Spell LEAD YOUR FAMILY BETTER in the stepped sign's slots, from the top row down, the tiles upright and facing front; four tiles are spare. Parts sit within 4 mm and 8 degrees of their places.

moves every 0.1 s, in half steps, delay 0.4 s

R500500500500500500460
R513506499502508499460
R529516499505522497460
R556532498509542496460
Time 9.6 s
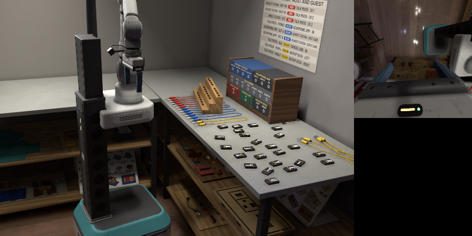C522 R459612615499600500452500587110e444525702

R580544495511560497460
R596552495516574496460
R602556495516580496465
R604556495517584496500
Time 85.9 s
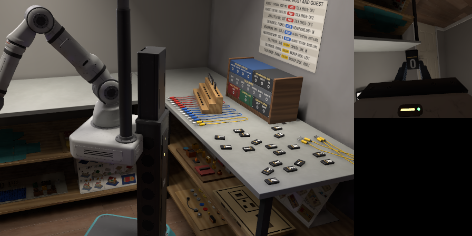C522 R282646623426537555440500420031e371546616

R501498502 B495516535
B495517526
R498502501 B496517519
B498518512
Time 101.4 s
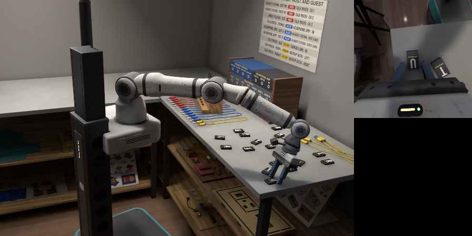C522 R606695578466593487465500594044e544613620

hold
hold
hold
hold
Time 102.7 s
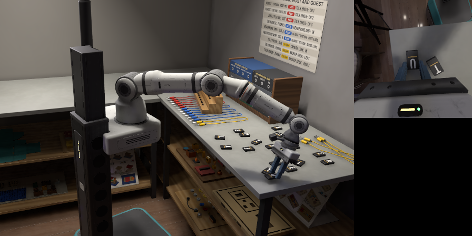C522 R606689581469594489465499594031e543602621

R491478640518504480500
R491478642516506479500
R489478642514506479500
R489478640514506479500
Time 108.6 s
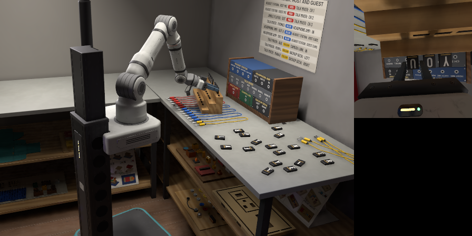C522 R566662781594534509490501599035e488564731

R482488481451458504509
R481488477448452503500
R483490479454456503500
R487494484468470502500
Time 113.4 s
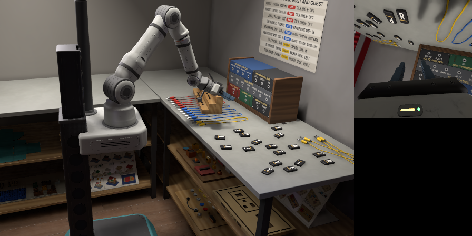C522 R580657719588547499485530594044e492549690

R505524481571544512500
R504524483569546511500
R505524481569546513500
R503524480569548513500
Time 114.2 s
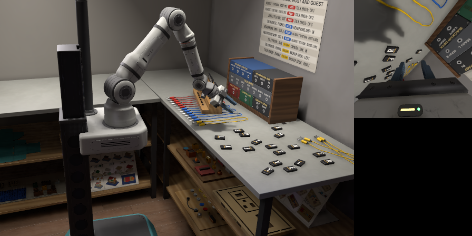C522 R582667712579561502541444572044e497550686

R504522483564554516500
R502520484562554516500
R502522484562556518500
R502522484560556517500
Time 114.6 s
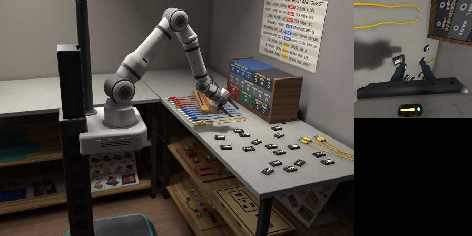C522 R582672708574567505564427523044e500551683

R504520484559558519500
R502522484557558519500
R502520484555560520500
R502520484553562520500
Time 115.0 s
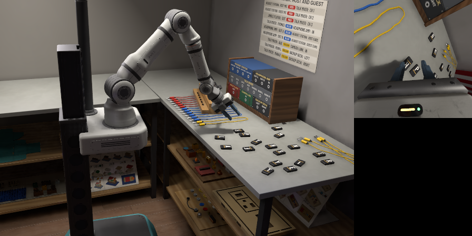C522 R583676705568573508571438466044e503552680

R503518486550560521500
R503518488545554520500
R502520490533542515500
R503524497521524507500
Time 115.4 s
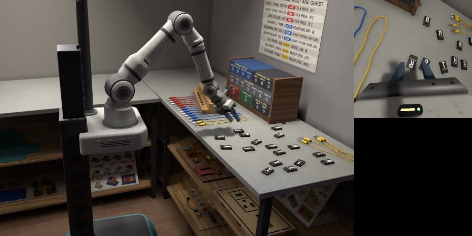C522 R584681702562578511554468422044e506553677

R502524500510510502500
R504516501
R502506500
hold
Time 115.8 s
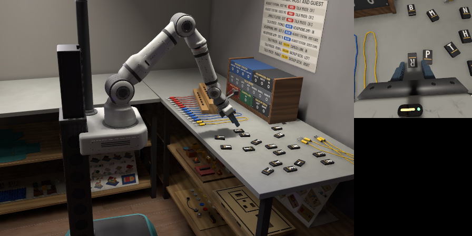C522 R584685700556582513526498403044e509555675

hold
hold
R504516501500498500500
R510532502500494500500
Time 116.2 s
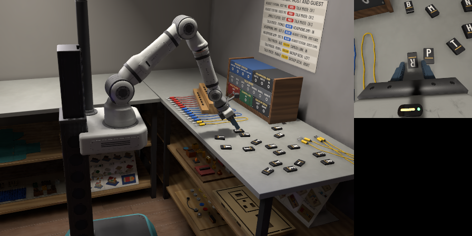C522 R585688700556582514523500403044e511557676

R510538502
R508526502
R501514502
hold
hold
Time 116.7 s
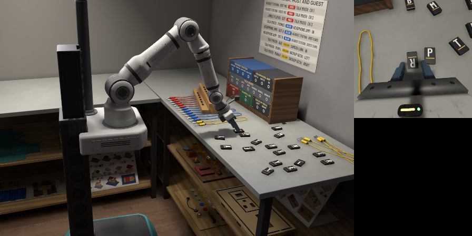C522 R586692700556582515526500403044e513560676

R500502500500500502478
hold
hold
hold
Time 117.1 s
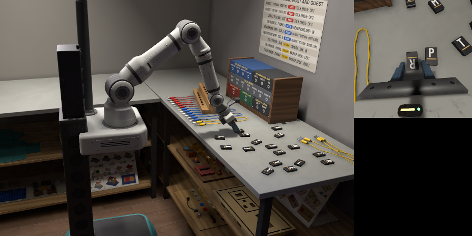C522 R586694700556582515526500403044e515563677

hold
hold
hold
hold
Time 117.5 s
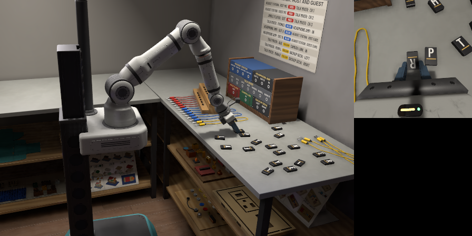C522 R586694700555582515526500403031e515563676

R500486502
R499470504498498500500
R495462511491488494500
R489462520482476489500
R481462534471460482500
R475456549462450478500
R467454558454444476500
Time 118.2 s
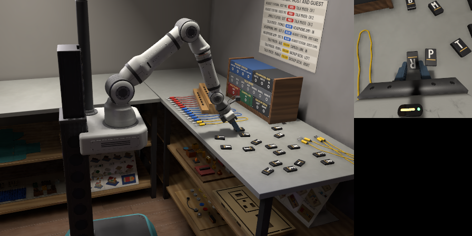C522 R586691701556582514527499404031e514561676

R466450561453442476500
R464450559450442477500
R466450560448444477500
R464450561446444476500
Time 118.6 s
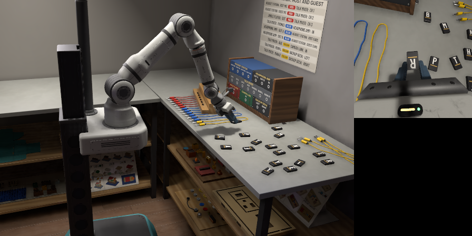C522 R582683708562578514551475418031e508556679

R464450561446446478500
R464448561444446477500
R464450561444448477500
R465454557447454480500
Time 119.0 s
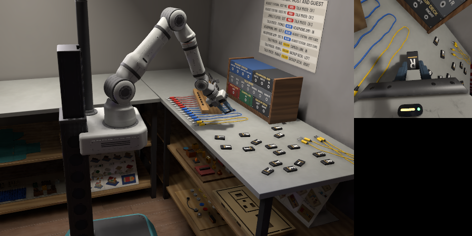C522 R575673720569572514569442457031e498550685

R469458548454460484500
R477468535466472489500
R486480523479482493500
R493490511491492496500
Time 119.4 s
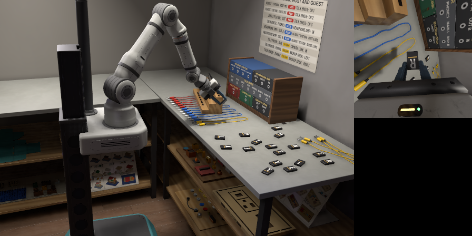C522 R568663732574565513565424508031e489546690

hold
hold
R500500500
hold
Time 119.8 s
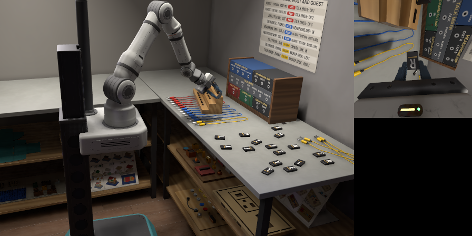C522 R564657739577563513556425534031e483544692

B502500501
B509500503
B518500507
B528500512
B536501517
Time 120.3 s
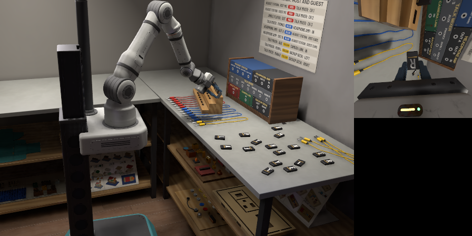C522 R564657739577563513555424535031e482544692

B543501522
R500500502498498500500 B547502525
B549502527
B549503527
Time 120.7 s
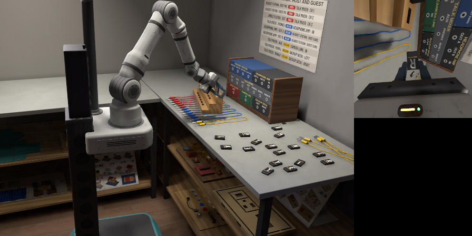C522 R571657742577562513555424535031e488544694

R500500500 B546503523
B541504520
B533504514
B524505507
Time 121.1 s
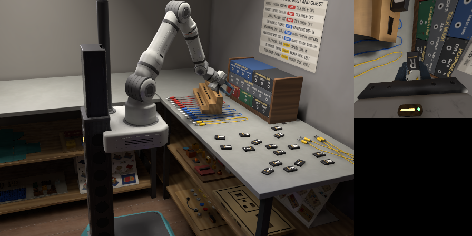C522 R584657754576562517553425539031e503544702

B513506498
hold
hold
hold
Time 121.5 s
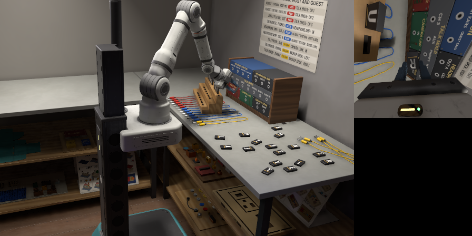C522 R592657766575563522551425542031e516544710

hold
hold
hold
hold
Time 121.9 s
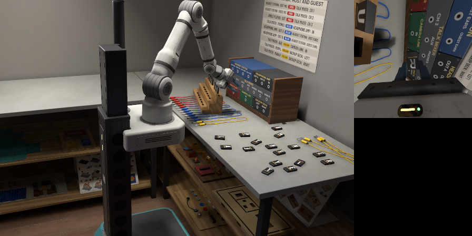C522 R594657767575562522551425542031e519544711

hold
R490498499490494498500 B500500500
R477494500477486492500
R462490503460476488500
R451488504448470485500
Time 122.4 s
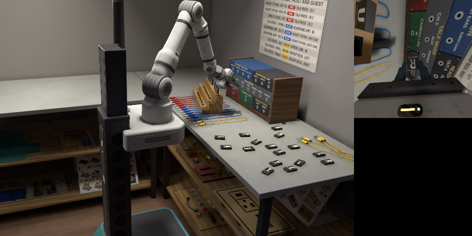C522 R594657767575562522551425542031e518544711

R444488502438464482500
R440486501434462483500
R439486503432462485500
R439486503432462485500
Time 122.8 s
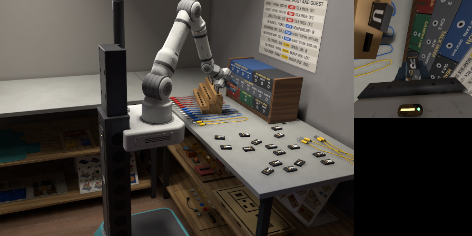C522 R590656767576562519543429556031e516543712

R443488506437464488500
R448490510445466490500
R462492511460476494500
R477498509474484496500
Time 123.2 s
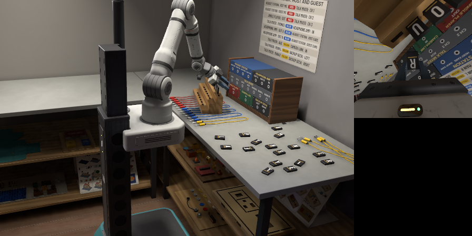C522 R579653767579560512517459589031e508541713

R490510506488492499500
R498520501
R500518500
R500510500
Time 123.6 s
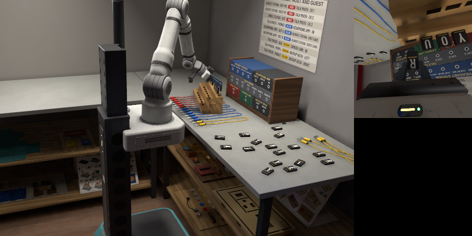C522 R568651769581558508494495600031e502540715

hold
hold
hold
R500506500498498500500
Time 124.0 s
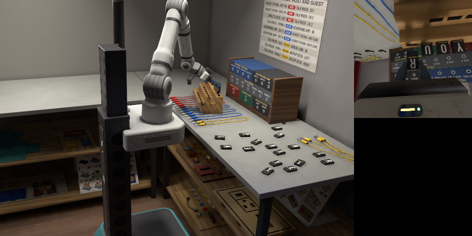C522 R567654770581558508491500600031e502542717

R500514502
R500520502498498500500
R500522500
R500522500
R500524500
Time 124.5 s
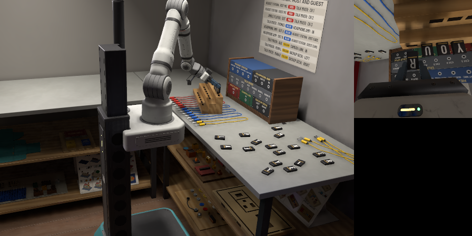C522 R567655770581557508490500600031e502542718

R500522500
R500520500
hold
R500504500
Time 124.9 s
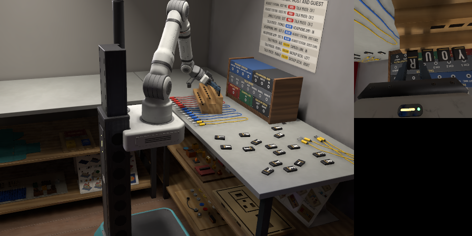C522 R567659770581557508489501599031e503545721

hold
hold
R500502500500500502510
R500502500500500502504
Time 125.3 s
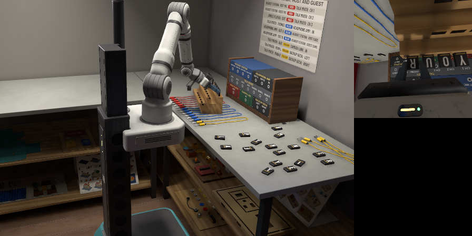C522 R567663770582557508489501599031e504547723

hold
hold
R494490499
R482474498
R475462492504502501500
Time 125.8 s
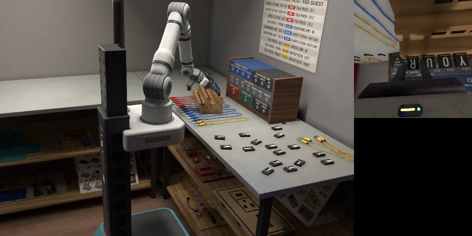C522 R567663770581558508489502599035e504547723

R475460485509508504500
R485468463518520511500
R497476439529536518500
R508488411537550526509
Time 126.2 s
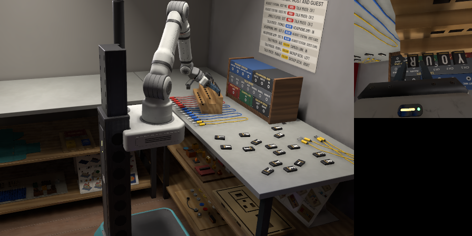C522 R565660770581558508489501599035e503546722

R516502395540560529500
R524518382540566531500
R529530379538568530500
R531534378538568530500
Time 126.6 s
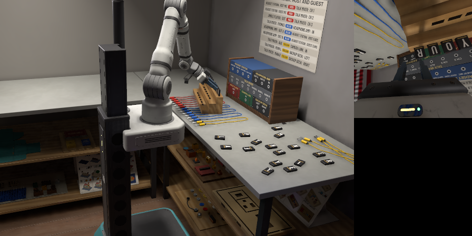C522 R563654761577564503507486599035e500539713

R530536380536568528500
R528534381537570524500
R528534383538572522500
R528534383539572518500
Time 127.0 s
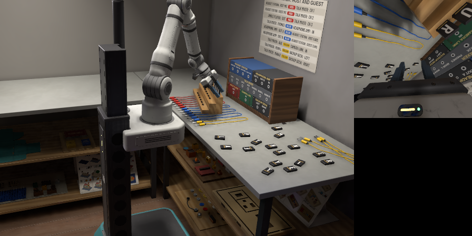C522 R568658738560579492553468578044e505533701

R528534381537570516500
R528534383538570514500
R526534381539572510500
R528534381540572506500
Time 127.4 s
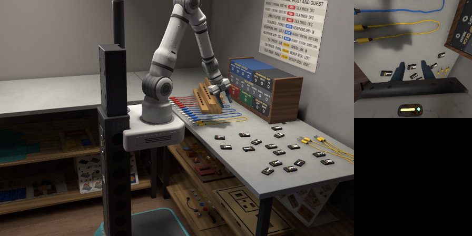C522 R573665714541591490587464534044e512532690

R527532379541572502500
R529530377539572500500
R530528375538572495500
R530528380537572493500
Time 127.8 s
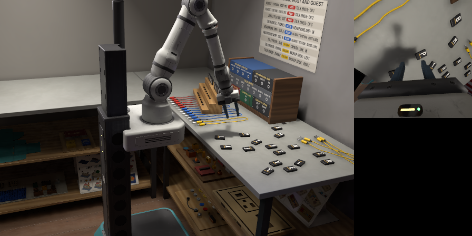C522 R578672690530596498593471479044e522532679

R528524383535572490500
R524522399532564489500
R518520422525552490500
R515522450517534492500
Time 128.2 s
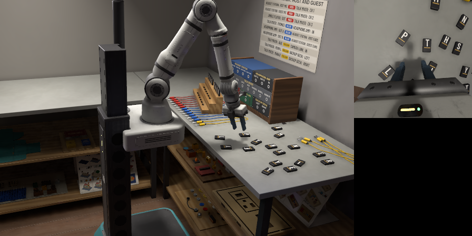C522 R584679667532594510570484430044e532536663

R510526476509518496500
R506524493502506499500
R504516501
R501506502
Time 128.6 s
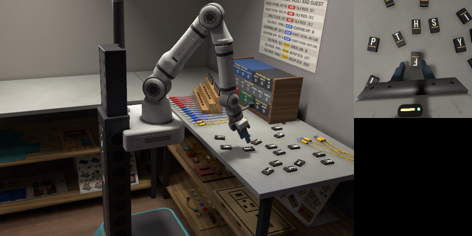C522 R588684649543589514534498406044e538541648

hold
hold
R499518506500502500500
R499534510500504500500
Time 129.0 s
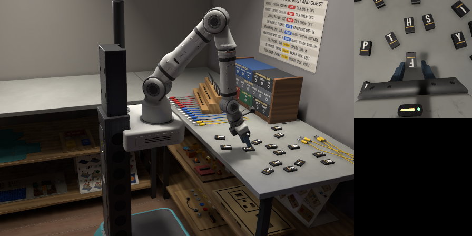C522 R589688647545588514530500405044e543545644

R502538509
R503528505
R502516500
R500506500
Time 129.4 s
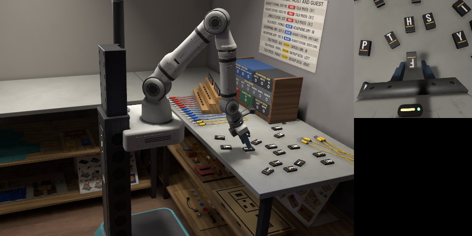C522 R589690648545588514529500404044e544546644

hold
R500504500500500500478
hold
hold
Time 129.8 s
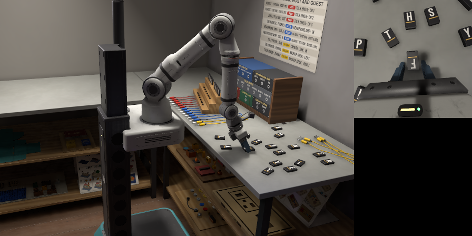C522 R589694649545588514528500404044e550551644

hold
hold
hold
hold
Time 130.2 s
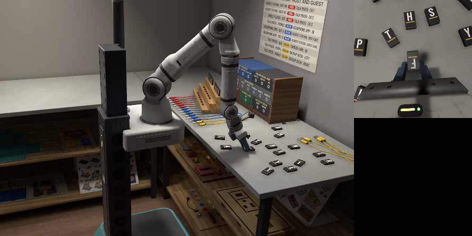C522 R589694649545588514528500404032e550551644

hold
R502488499
R502474500498500501500
R500464516493492502500
R498466541488480505500
R499468578483462508500
R498468607477448509500
